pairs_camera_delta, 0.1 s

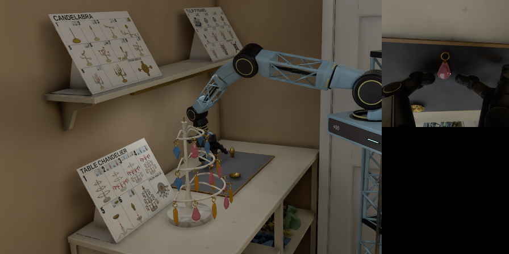R 107 187 2245, 27 94 20, 47 -31 83, 42, tips 0 -34 158, 30 125 157, 0 31 160, -30 124 158. Base. Camera 788, -5 -97 -26

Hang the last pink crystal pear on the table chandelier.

position x=+0 y=+12 z=+2 rotation rx=+0.1 ry=+0.0 rz=+0.1 grip=+1 thumb thumb_x=+0 thumb_y=+0 thumb_z=+0 index index_x=+0 index_y=+0 index_z=+0 middle middle_x=+0 middle_y=+0 middle_z=+0 ring ring_x=+0 ring_y=+0 ring_z=+0 | base forward=+0 left=+0 turn_left=+0.0
